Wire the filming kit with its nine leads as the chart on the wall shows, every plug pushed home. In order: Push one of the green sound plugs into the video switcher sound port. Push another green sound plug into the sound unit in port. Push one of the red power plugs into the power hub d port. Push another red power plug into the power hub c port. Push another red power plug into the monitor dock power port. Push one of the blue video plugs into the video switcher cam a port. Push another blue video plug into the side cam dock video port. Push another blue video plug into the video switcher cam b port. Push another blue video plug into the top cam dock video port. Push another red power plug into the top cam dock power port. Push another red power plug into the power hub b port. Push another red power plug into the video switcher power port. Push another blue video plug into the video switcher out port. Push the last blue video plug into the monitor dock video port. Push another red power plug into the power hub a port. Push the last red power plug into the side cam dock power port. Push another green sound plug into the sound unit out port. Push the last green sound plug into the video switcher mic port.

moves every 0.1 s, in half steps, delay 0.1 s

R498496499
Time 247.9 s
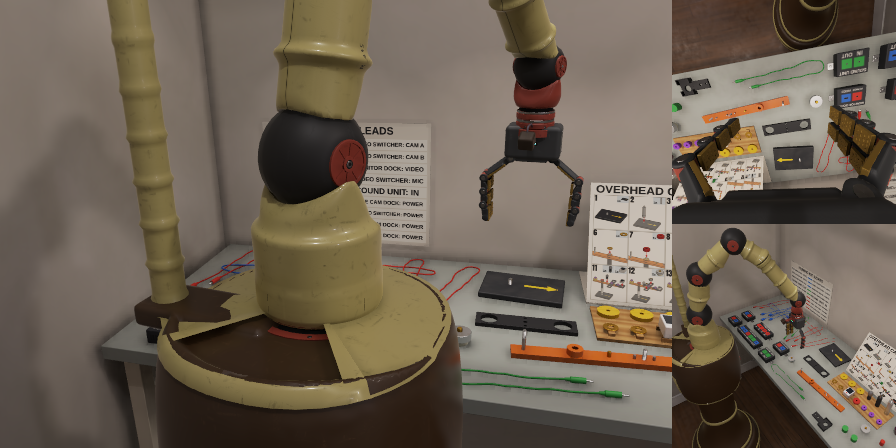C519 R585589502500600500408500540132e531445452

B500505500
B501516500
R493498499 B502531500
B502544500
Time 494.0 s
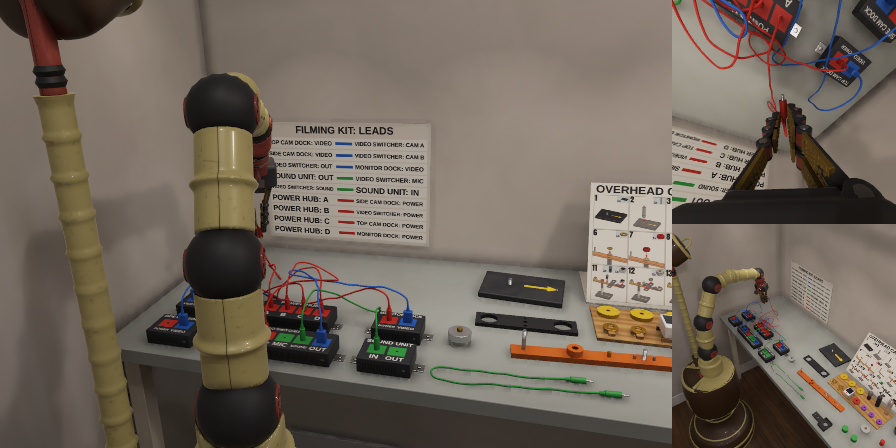C519 R443615584493595531403501477011e456528460

R445496411508522503500
R447496412508522503500
R445496411506520502500
R444496410506520502500e509488431
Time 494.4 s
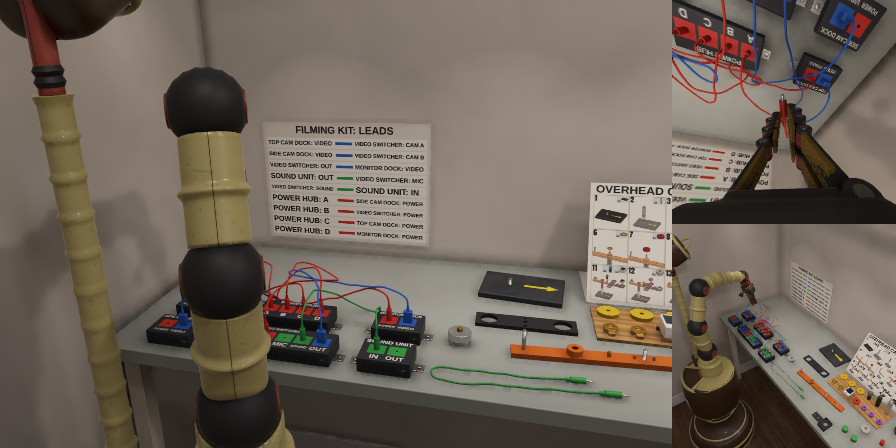C519 R431615566498592538400500494011e456525441

R441500413507522501500
R436502419507522501500
R428514430507522501500
R418520443507522501500
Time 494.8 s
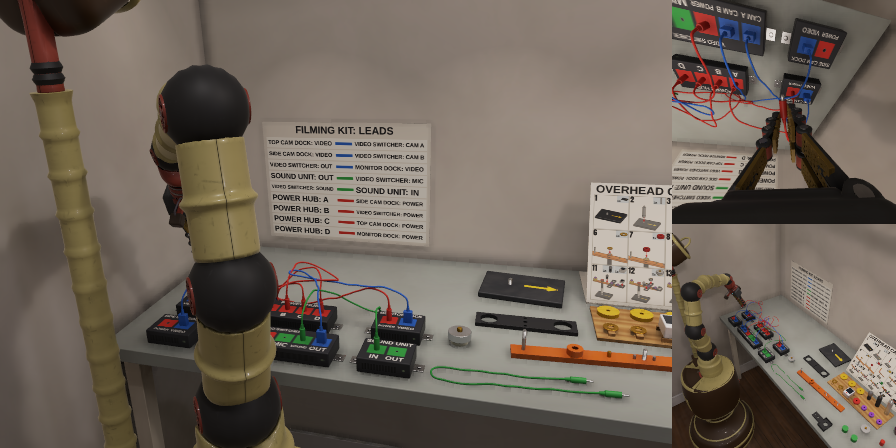C519 R418617549505589544401501510011e459524430

R411530458506522502500
R413538472506522502500
R431560484504518501500
R454578494504512501500
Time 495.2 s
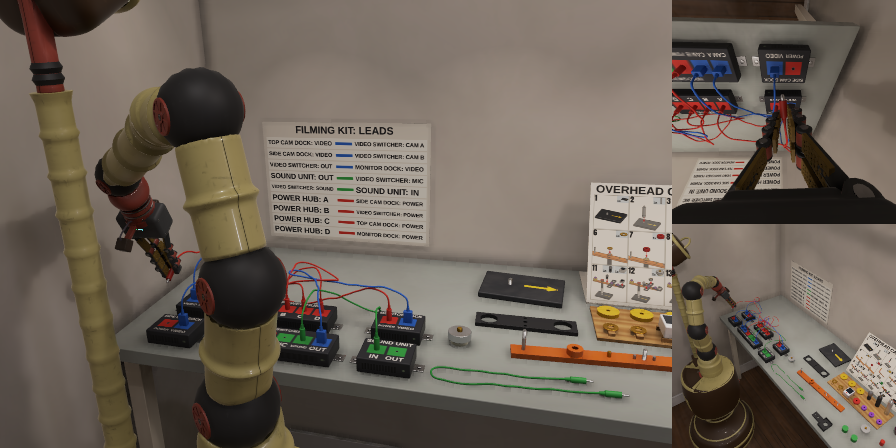C519 R400626543513587547403501526011e454525437

R481588511
R504586531
R519572553
R524554570
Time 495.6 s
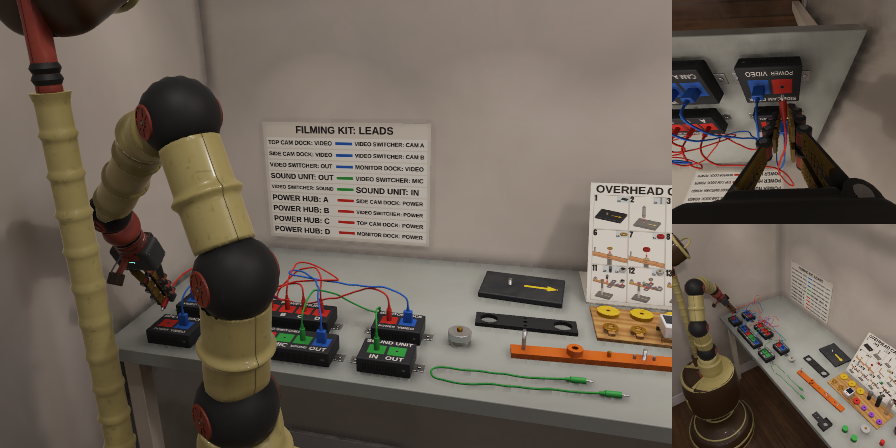C519 R399644550514587548404500528011e446529448

R524530570
R521512560
R515512532
R507522508
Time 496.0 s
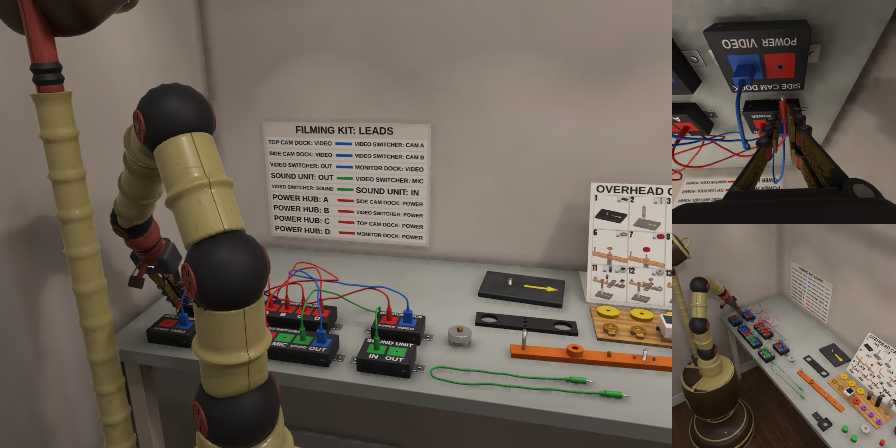C519 R402650562513587548404500528011e442531457

R500518490
R498504486
R497490485
R497484485
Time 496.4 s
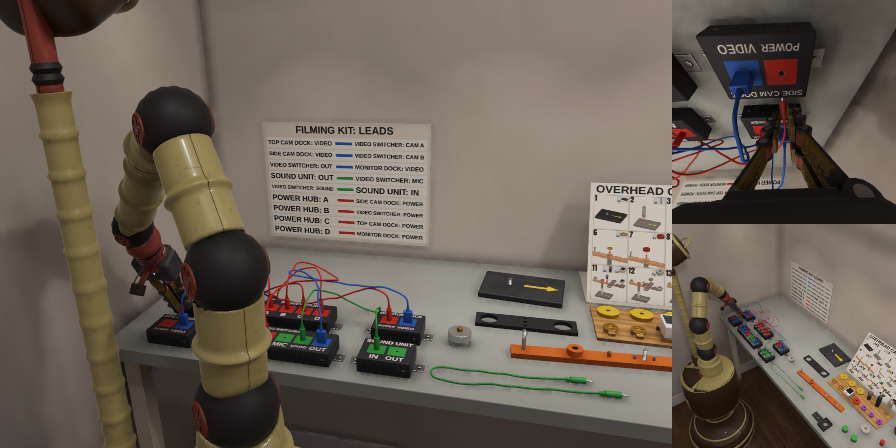C519 R402652560514586549404500528011e441532457

R496482482
R498482480
R498482480
R496486482
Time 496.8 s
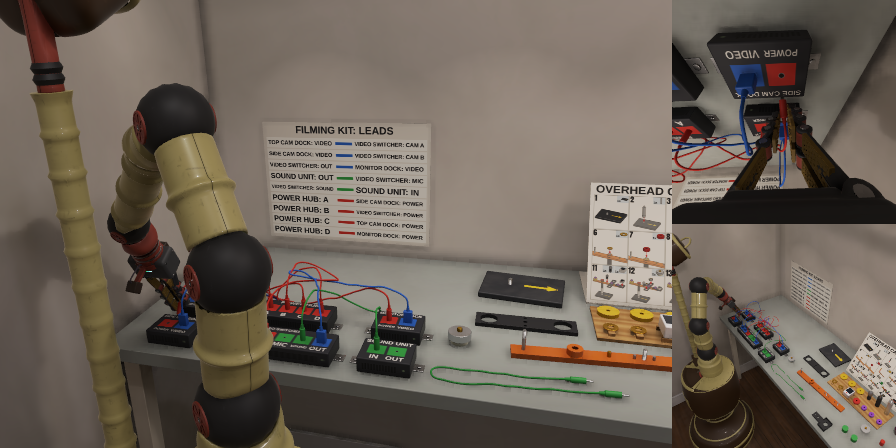C519 R401649557514586549404499528011e443531453

R497490488
hold
R501496496
hold
hold
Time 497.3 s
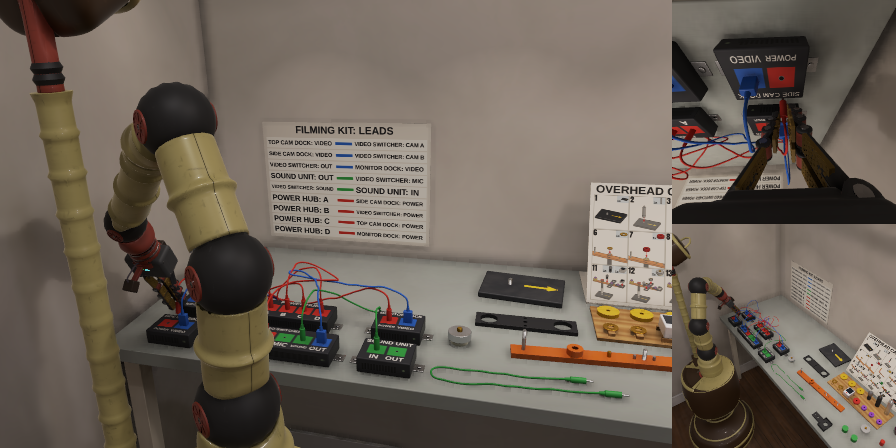C519 R401648556514586549404500528011e443530452

R499494489
R498490483
R498484486
R499478492
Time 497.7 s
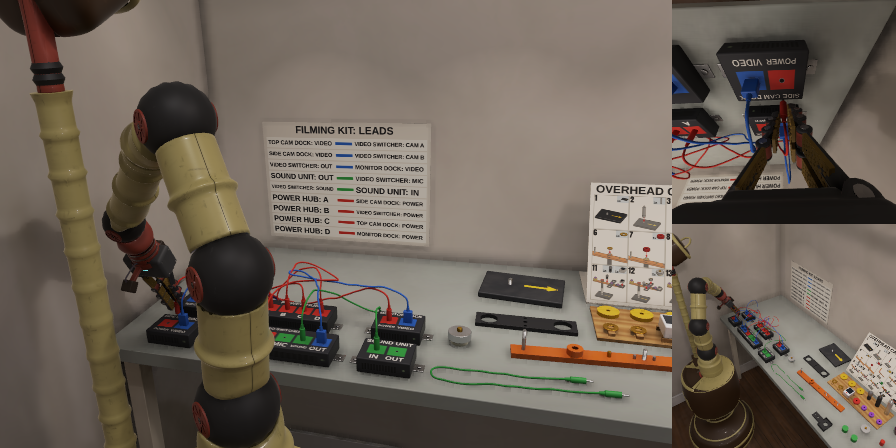C519 R400647554514586549404500528011e444530451

R497476490
R497476485
R497484478
R497490475
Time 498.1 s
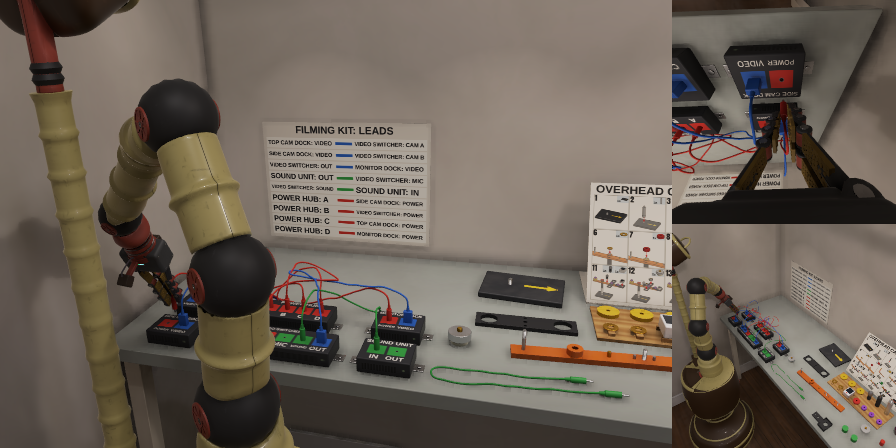C519 R399643552513586548404499528011e445529449

R496494482
hold
hold
hold
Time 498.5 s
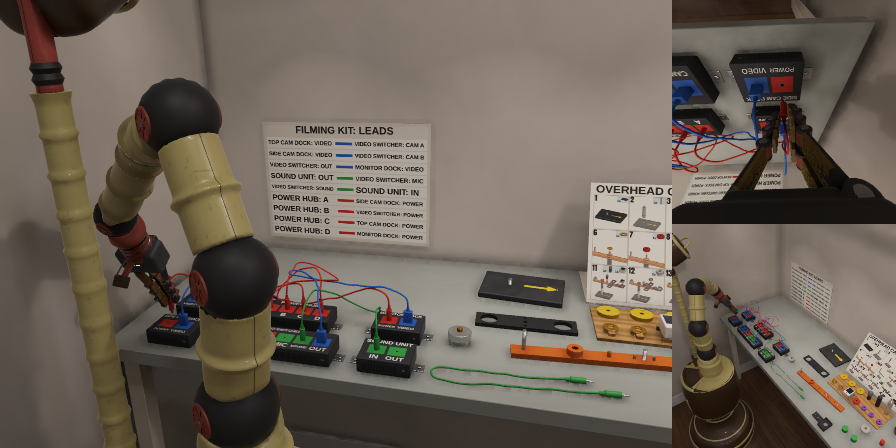C519 R399643549514587548404500528011e446529447

hold
hold
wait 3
R496502476500502500500
R491506460
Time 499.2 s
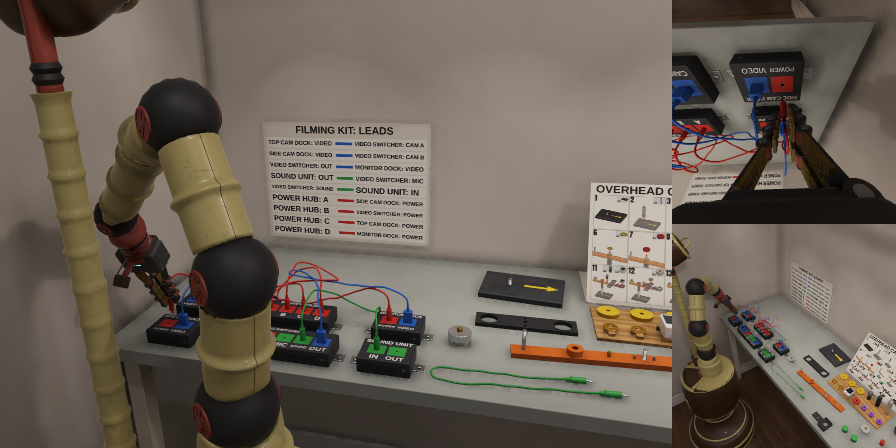C519 R399643549514587548404500528011e446529446

R492506465
R496506486497500500500
R501508498
R503506500
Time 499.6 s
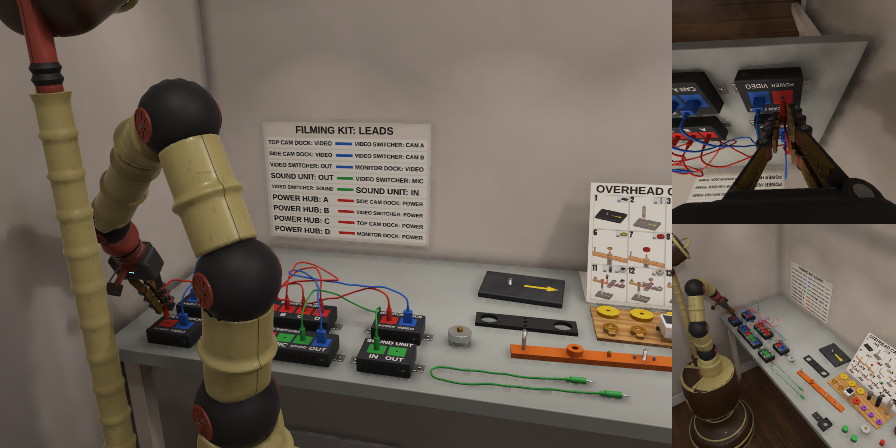C519 R397645544514587548404500528011e447529445

R502508497
R501510496
R500516497
R500520497
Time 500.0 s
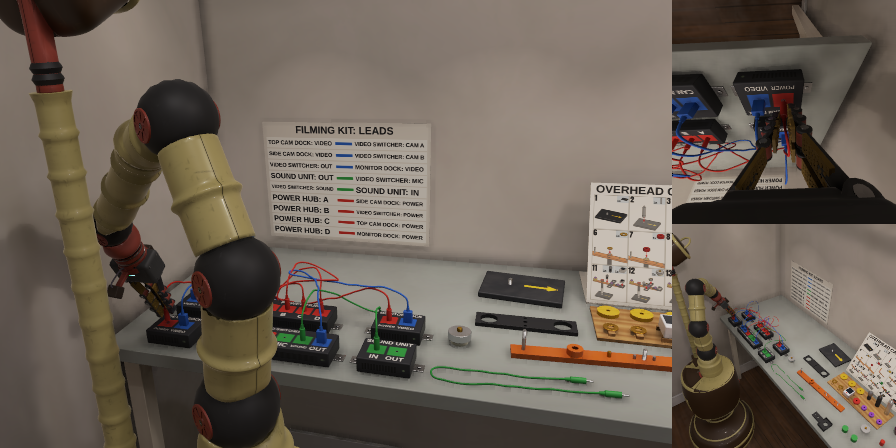C519 R397647544514587548404500529011e446529446

R499522494
R499524494
R501518493
R499518492
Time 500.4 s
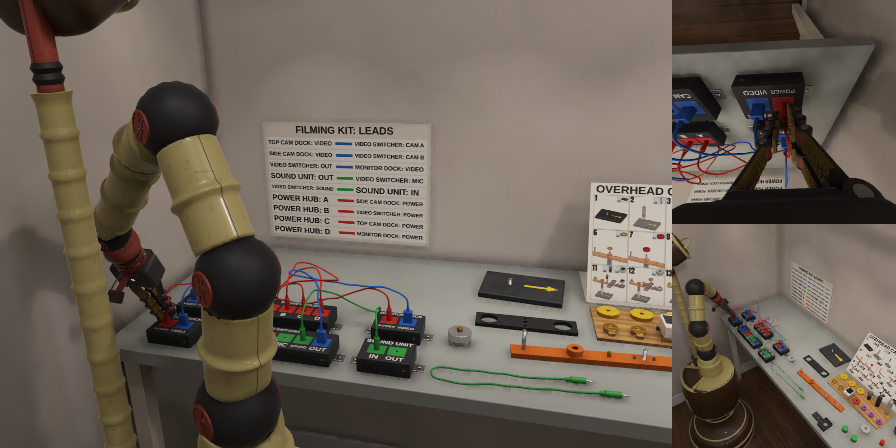C519 R397649544514586548404500529011e445530447

hold
hold
hold
hold
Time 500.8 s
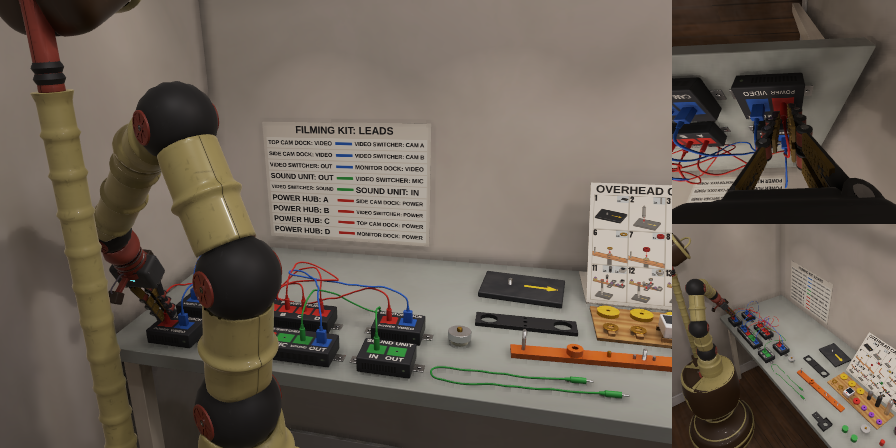C519 R397649544515586548404500529011e445530447

R501506496
R500498497499500502510
R500496497499500502500
hold
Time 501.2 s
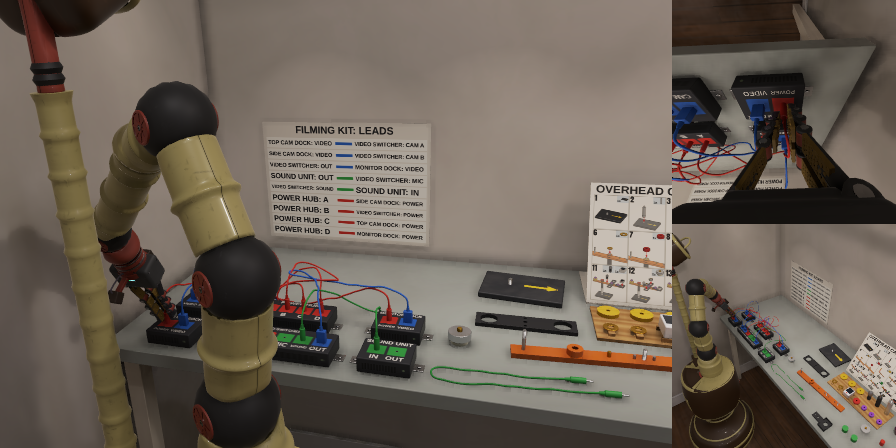C519 R397649544515587548404500529011e445530447

hold
hold
hold
R502494494499500502500
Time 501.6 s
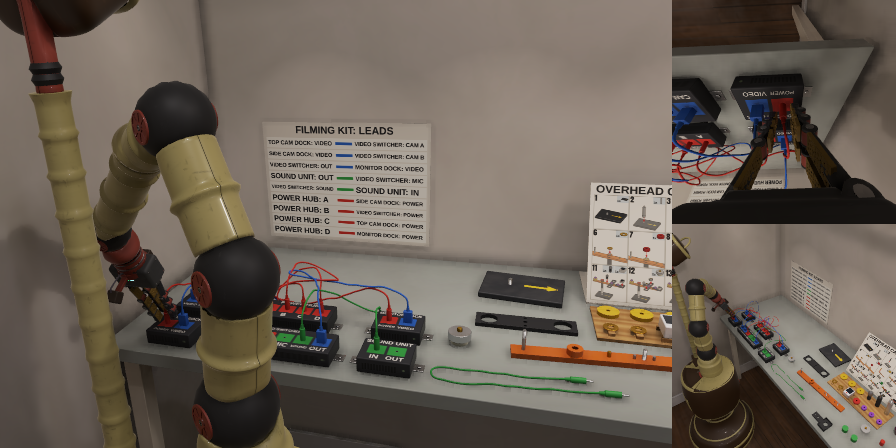C519 R397649544514587548404500529021e445530447

R495484471490500503500
R488470447481500505500
R487444449473500509500
R490424464467500510500
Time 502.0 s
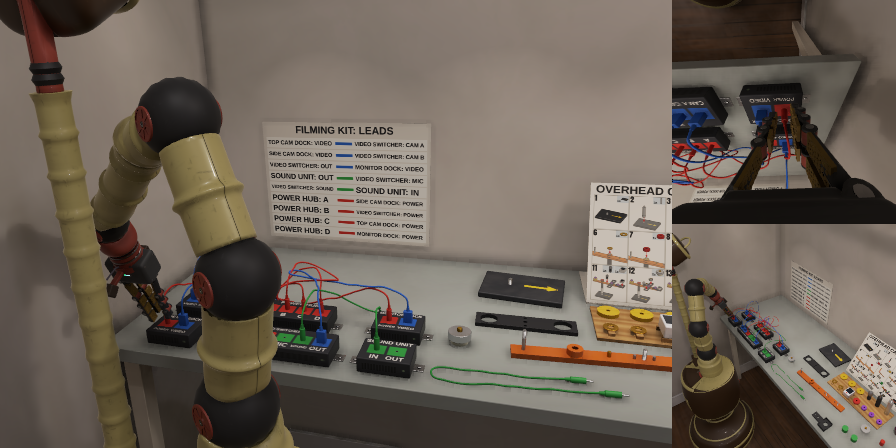C519 R395645537512591539404500529021e447528444

R492412478463500512500
R497412485460500512500
R512412484461498510500
R532420479465494508500
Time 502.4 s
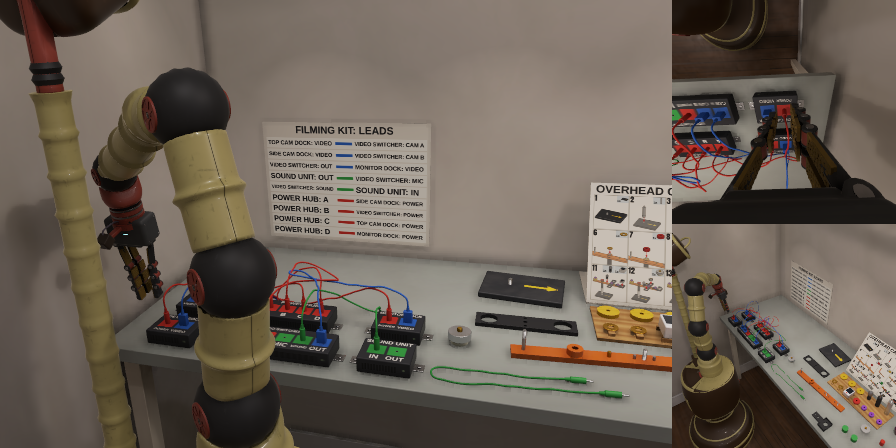C519 R394628532504599514404499528021e450525442

R561446474478486505500
R588472472489482501500
R601490472496480499500
R602496474498480499500
